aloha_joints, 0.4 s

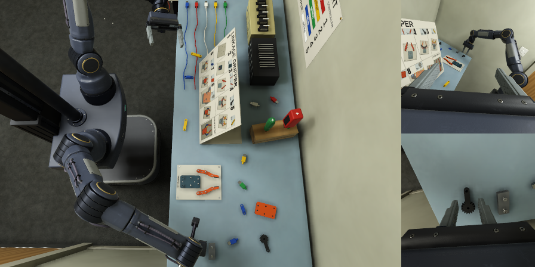R joints 32 40 -5 61 -14 67 68, 495 -549 850, 0 0 -100, 99 -16 0, 38. L joints 36 15 10 104 59 90 77, 419 199 1085, 16 -98 -7, -91 -18 37, 110. Torso joints 441. Base. Camera 542 -432 1917, 0 30 -96, 100 -3 -1
[0.630, 0.266, 0.180, 1.806, 1.037, 1.578, 1.337, 1.00, 0.554, 0.705, -0.092, 1.064, -0.241, 1.173, 1.183, 0.35, 0.441, 0.000, 0.000, 0.000]

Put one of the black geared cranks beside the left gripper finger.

[0.630, 0.266, 0.180, 1.807, 1.037, 1.578, 1.337, 1.00, 0.572, 0.749, -0.098, 1.100, -0.236, 1.087, 1.185, 0.25, 0.441, 0.000, 0.000, 0.000]
